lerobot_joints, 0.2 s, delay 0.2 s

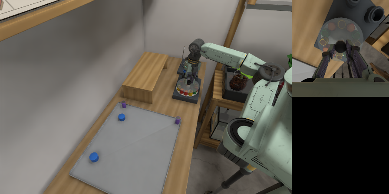R joints 90 112 -86 93 -68 92 40, 620 -340 116, 0 0 -100, -58 -82 0, 32. Torso joints 618. Base. Camera 295 427 762, 49 -51 -71, -74 -67 -3
{"j1.pos": 90.5, "j2.pos": 111.9, "j3.pos": -86.0, "j4.pos": 93.5, "j5.pos": -68.0, "j6.pos": 92.2, "j7.pos": 39.6, "grip.pos": 26, "t1.pos": 618.3, "forward.pos": 0.0, "left.pos": 0.0, "turn_left.pos": 0.0}

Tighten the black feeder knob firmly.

{"j1.pos": 90.5, "j2.pos": 111.5, "j3.pos": -85.7, "j4.pos": 93.4, "j5.pos": -68.4, "j6.pos": 92.8, "j7.pos": 91.6, "grip.pos": 0, "t1.pos": 618.3, "forward.pos": -0.1, "left.pos": 0.0, "turn_left.pos": 0.0}
